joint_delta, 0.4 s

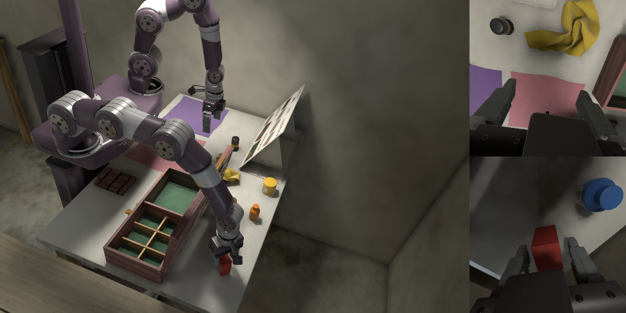R joints 1 76 4 66 0 34 -143, 559 -199 54, 0 0 -100, 62 78 0, 60. L joints 19 10 35 123 1 11 -20, 303 269 211, 1 0 -100, -1 -100 0, 94. Torso joints 827. Base. Camera 718 -823 1060, -20 73 -66, 93 35 11

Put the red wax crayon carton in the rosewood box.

R500512501491500494500500 B500500500
